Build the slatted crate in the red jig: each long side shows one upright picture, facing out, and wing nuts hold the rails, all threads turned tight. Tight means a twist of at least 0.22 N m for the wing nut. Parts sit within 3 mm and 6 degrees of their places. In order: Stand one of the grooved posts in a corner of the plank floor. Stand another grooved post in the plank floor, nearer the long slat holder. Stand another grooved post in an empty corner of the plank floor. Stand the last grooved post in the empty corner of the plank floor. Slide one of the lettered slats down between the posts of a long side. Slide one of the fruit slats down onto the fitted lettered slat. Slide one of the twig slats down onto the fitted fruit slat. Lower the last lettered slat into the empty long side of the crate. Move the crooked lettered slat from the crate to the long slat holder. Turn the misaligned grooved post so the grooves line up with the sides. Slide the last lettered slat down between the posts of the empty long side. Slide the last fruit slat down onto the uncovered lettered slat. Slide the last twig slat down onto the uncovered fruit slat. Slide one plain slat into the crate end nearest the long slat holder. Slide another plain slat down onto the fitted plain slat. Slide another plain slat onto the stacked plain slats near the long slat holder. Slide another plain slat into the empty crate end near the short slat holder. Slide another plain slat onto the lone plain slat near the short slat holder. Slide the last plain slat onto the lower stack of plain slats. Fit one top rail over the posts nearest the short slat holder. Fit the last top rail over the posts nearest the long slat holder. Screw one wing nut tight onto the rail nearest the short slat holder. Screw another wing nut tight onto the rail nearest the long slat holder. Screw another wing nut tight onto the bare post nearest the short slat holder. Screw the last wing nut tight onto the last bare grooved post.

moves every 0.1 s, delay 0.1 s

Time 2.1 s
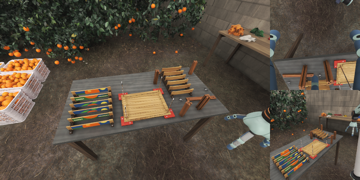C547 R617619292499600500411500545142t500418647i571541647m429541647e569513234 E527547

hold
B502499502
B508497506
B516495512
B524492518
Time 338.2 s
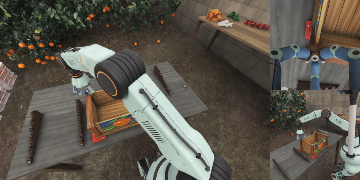C552 R428635350500600499498499400022t500480633i516509633m484509633e494548300 E482552

R500500500500524500500t500504500i498499500m505497500
R500500500500546500500t500505499i500500499m502499499
R499500500500555500500t500505499m500500499
R499501500499557500500t500505499
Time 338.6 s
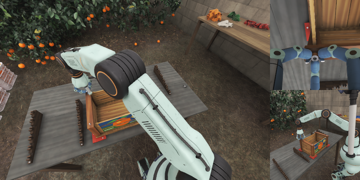C552 R428635350500600499464500407015t500485633i515507634m488507634e494548300 E482552

R500500500499557500500t500506495i487495492m511493492
R499500500500558499500t500512490i478490484m520488484
R499500499500558499500t500517485i473487475m526485475
R499499499500557500500i475489478m525486476
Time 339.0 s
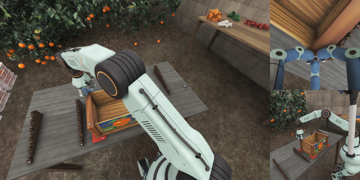C552 R428635350501600499406500466010t500488632i513505631m489506632e494549301 E482552

R499499499500558500500t500517486
R499499499500557500500i475490478
R499499500500558500500
R499499500500558500500
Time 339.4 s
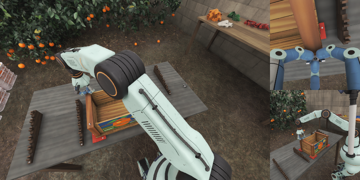C552 R428636350501600499419501558009t500488632i513504632m489506632e494549300 E482552

R499499500500557500500
R499499500500557500500
R499500500500557500500
R499500500500558500500
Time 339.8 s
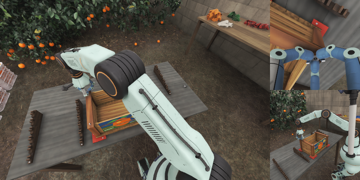C552 R428636350501600499491501600009t500488632i513504632m489506632e494549300 E482552

R499499501500558500500
R499499501500558500500i474491478
R500499501500558501500
R500499501500557501500
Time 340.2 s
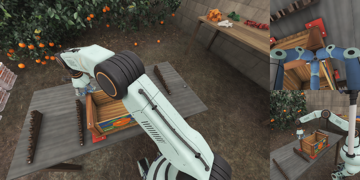C552 R428636350501600499570500572009t500488632i513504632m489506632e494549301 E482552

R500500501500557500500
R500500501500558500500
R500500500500558500500
R501500500500554500500
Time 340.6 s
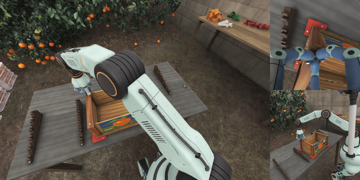C552 R428636350500600499600500505009t500488632i513504632m489506632e494549301 E482552

R501500500500534500500
hold
hold
R501499500500500500500i474492478
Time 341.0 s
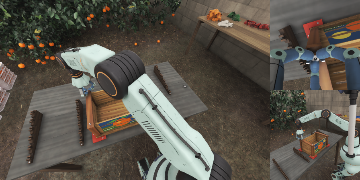C552 R428636350500600499589499455009t500488632i513504632m489506632e494549301 E482552

hold
Rt500514489i479494484m520489483
Rt500505497i492498496m508496495
Rt500499500i501500500m499500500
Rt500497500i503501500m497502500
Rt500495500i504503500m496503500
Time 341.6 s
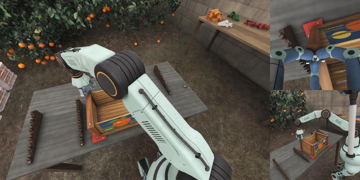C552 R428635350500600499589499454011t500487633i513504632m488506633e494549301 E482552

Rt500485501i511509500m488507499
R500500500500496500500t500486501i512511500m490506500
R500501500500477500500t500491500i510510500
R500501500500457500500t500498499i503503500m497502500
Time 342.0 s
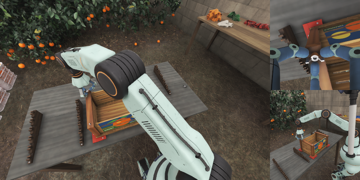C552 R428635350500600499592499460036t500473633i523512632m478512632e494549301 E482552

R500500500500448500500t500501499i499500500
R500499500500446500500i497498500
R500500500500446500500
R500500500500445501500
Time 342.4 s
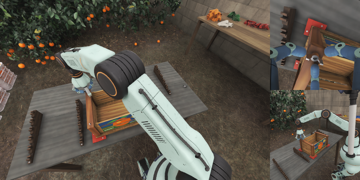C552 R428635350501600499593500536038t500473632i524514632m477513632e494549301 E482552

R500500500500446501500
R500500500500445500500
R500500500500446500500
R500500500500445500500
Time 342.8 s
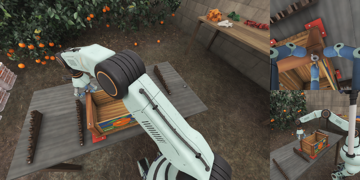C552 R428635350500600499538501593037t500473632i523513632m477513632e494549301 E482552

R500500500500445500500
R500500500500445500500
R500500500500446500500
R500500500500446500500
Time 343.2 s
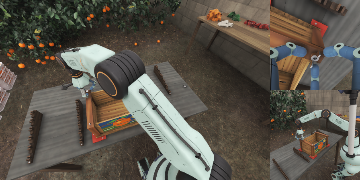C552 R428635350500600499458501591037t500473632i523513632m477513632e494548301 E482552

R500500500500446500500
R500500500500445500500
R500500500500446500500
R500500500500446500500
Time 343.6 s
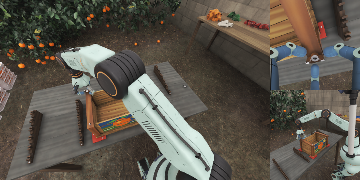C552 R428635350500600499405500532037t500473632i523513632m477513632e494548301 E482552

R500500500500445500500
R500500500500445500500
R500500500500446500500
R500500500500446500500
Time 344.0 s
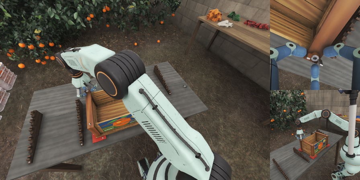C552 R428635350500600499408500462037t500473632i523513632m477513632e494549301 E482552

R500500500500446500500
R500500500500446500500
R500500500500445500500
R500500500500449500500
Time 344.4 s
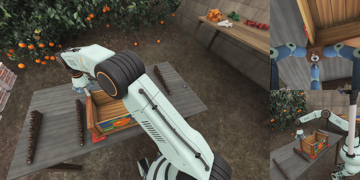C552 R428635350501600499474499403037t500473632i523513632m477513632e494549301 E482552

R500500500500468500500
hold
hold
hold
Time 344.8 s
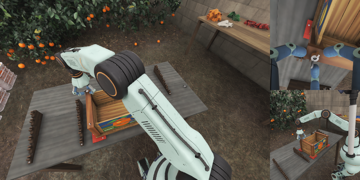C552 R428635350501600499513499401037t500473632i523513632m477513632e494549301 E482552

R499500500500497501500t500504500i496498500m504498500
R499500499500494501500
R500500499500494500500t500504500
R500500500500494500500t500503500i496498500m504498500
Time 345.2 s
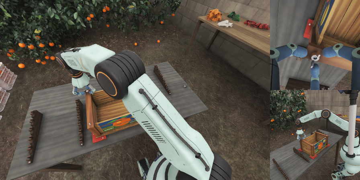C552 R427635350500600499517499401032t500476632i521512632m479512632e494549301 E482552

Rt500503500i496498500m504498500
Rt500503500i496498500m504498500
Rt500503500i496498500m504498500
R500500500500503500500t500504500i496498500m504498500
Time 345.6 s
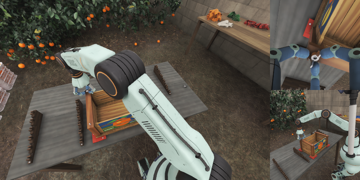C552 R427635350500600499522499402023t500480632i516510632m484510632e494549301 E482552

R500500500500523500500t500504500i496498500m504498500
R500500500500544500500t500504500i496497500m504497500
R500500500500553500500t500504500i496497500m504496500
R500500501500556499500t500502500i500499500m504496500
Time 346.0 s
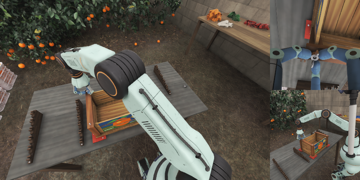C552 R427635350500600499479499402015t500484633i512507633m487510633e494548301 E482552

R500501501500555499500t500499500i501500500m505495499
R501501500500555500500
R501501500500555500500m505495499
R501500501500556500500m505495499
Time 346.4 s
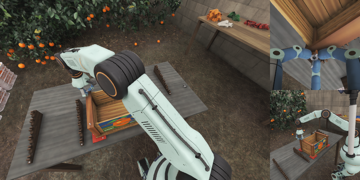C552 R427635350500600499420500440014t500483633i513507633m490508634e494548300 E482552

R501500500500556500500
R502500500499556500500t500508495i490495493m510491491
R502501499499555500500t500515489i481490484m518486480
R502501499500555500500t500520485i476487476m524482470
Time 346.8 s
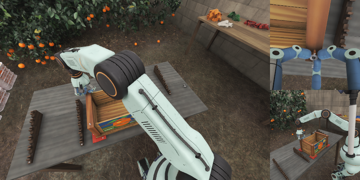C552 R427635350500600499405501530009t500485632i510506631m493509634e494549300 E482552

R501500499500556500500t500518487i478488479m522482473
R501499499500556500500
R501499499500555500500m521481474
R501499499500555500500
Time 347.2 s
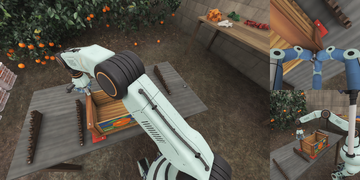C552 R427636350500600499449501586008t500486631i510506631m494509633e494549301 E482552

R500499498500556500500
R500500498501555500500
R500500498501556500500
R499499498500555500500
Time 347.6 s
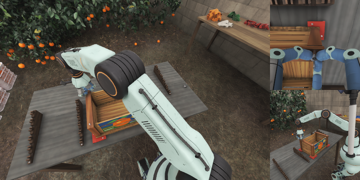C552 R428636350500600499539501592008t500486631i510506631m495509633e494549300 E482552

R499499498500555500500
R499500499500556499500
R499500499500556499500
R498500499500556500500
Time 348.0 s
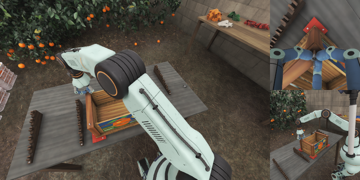C552 R428636350500600499594500534008t500486631i510506631m495509633e494549301 E482552

R498500499500556500500
R498499500500551500500
R498499500500532500500m520480474
R498499500500512500500
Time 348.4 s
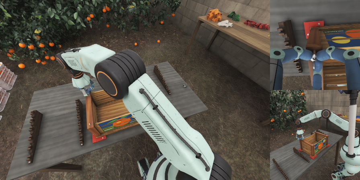C552 R428636350500600499591500459008t500486631i510506631m495509633e494548300 E482552

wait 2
Rt500513491i482491485m517486482
Rt500505497i493496496m506494495
Rt500499500i501500500m499500500
Rt500497500i503502500m497501500
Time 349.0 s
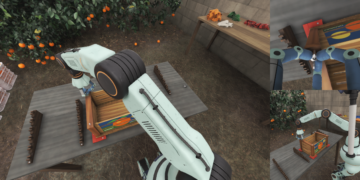C552 R428636350500600500589500455009t500486632i510506631m495510633e494548300 E482552

Rt500495500i505503500m495502500
R500500500500496500500t500485501i513508500m482506498
R500500500500478500500t500489501i511506501m481507498
R499500500500457500500t500493500i508505501m481506498
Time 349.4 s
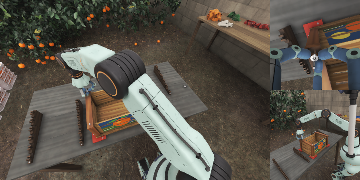C552 R428636350500600500592500461027t500476632i518510631m486514633e494548300 E482552

R500501500500448499500m491500500
R500501500500446499500t500501500m499497501
R500500500500445500500m503496501
R500499500500445500500m504497501
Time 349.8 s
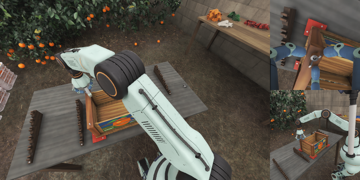C552 R427636350501600499593500536040t500473632i523513632m474516632e494549300 E482552

R500499500500445500500
R500500500500446500500
R500500500500446500500
R500500500500445500500
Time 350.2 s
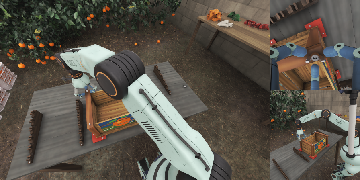C552 R427636350500600500547500588037t500474633i523513632m477513633e494549300 E482552

R500500500500446500500
R500500500500447500500
R500500500500446500500
R500500500500446500500
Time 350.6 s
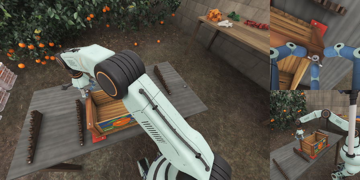C552 R427636350500600500468500595037t500474633i523513632m477513633e494548300 E482552

R500500500500446500500
R500500500500445500500
R500501500500445499500
R500501500500445499500
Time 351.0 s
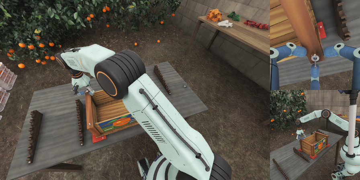C552 R427636350500600499405500532037t500474633i523513632m477513633e494549300 E482552

R500500500500446500500
R500499500500446500500
R500499500500445500500
R500500500500445500500
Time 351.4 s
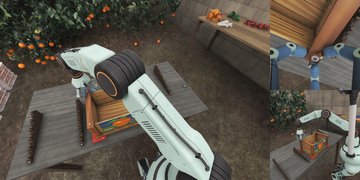C552 R427636350500600499407500462037t500474633i523513632m477513633e494549300 E482552

R500500500500445500500
R500500500500446500500
R500500500500446500500
R500500500500450500500
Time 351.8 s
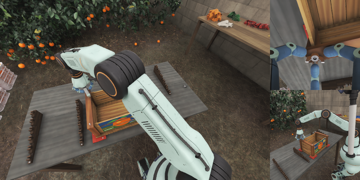C552 R427636350500600499474499403037t500474633i523513632m477513633e494549301 E482552

R500500500500468500500
hold
hold
hold
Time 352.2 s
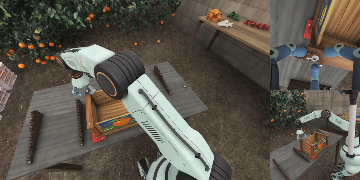C552 R427636350501600499513499401037t500474633i523513632m477513633e494549301 E482552

R500500500500490500500t500504500i496498501m505497500
R500500500500480501500
R499500500500477501500t500504500i496498500m505497499
R500499500500479500500t500503500i495497500m505497500
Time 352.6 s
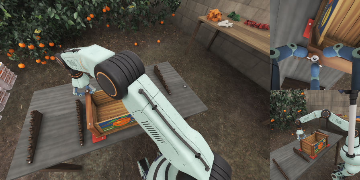C552 R427636350500600499531499405030t500477633i520512633m480511633e494549301 E482552

R500500500500487500500t500503500i495497500m505497500
R500500500500495500500t500503500
Rt500504500i495497500m505497500
R500500500500504500500t500504500i495497500m505497500
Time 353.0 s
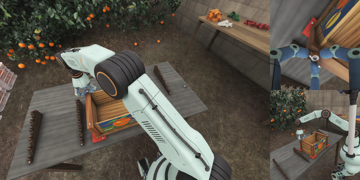C552 R427636350500600499546499411021t500480633i516509633m485508633e494549301 E482552

R500500500500524500500t500499500m505497500
R500500500500545500500i495497499m501500499
R501500500500555500500t500504497i495497496m506497495
R501500500500557500500t500514492i485492488m515491487
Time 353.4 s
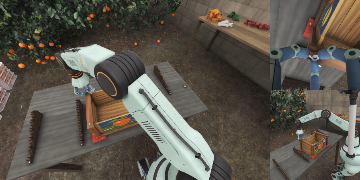C552 R427636350500600499502499400016t500480633i512507633m488507633e494549301 E482552

R500500500500557500500t500520486i478488478m523487478
R501500500500557500500t500519486i477486476m524487475
R501499500500557500500m524488477
R501499500500557500500t500516488
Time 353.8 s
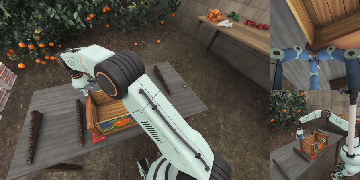C552 R427636350500600499426500432010t500486631i511507632m489504632e494549300 E482552

R501499500500557500500
R502499500500557500500
R502499499500556500500
R501499499500557500500
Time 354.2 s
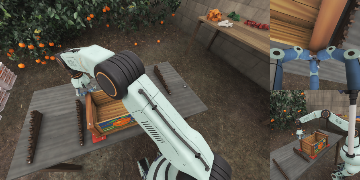C552 R427636350500600499401500511010t500486631i511507632m489504632e494549300 E482552

R501499499500557500500
R501499499500557500500
R500499499500557500500
R500499499500557500500
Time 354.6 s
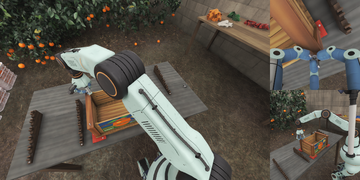C552 R427636350500600500443500582010t500486631i511507632m489504632e494549300 E482552

R500499499500558500500
R499499499499556500500
R499499499499557500500
R499499499500554500500
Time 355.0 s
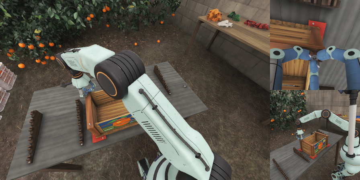C552 R428636350500600499524501597010t500486631i511507632m489504632e494549301 E482552

R498499499500534500500
R498499499500512500500
hold
hold
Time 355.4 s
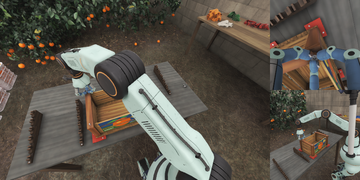C552 R428636350500600499561500579010t500486631i511507632m489504632e494549300 E482552

Rt500512491i481489484m519491484
Rt500504497i493496495m508497495
Rt500499500i501500500m499500500
R498499500t500497500i503501500m497501500
Rt500495500i504502500m496502500
R499499500500496500500t500486502i512506500m488508500
R499500500500477500500t500485502m487510499
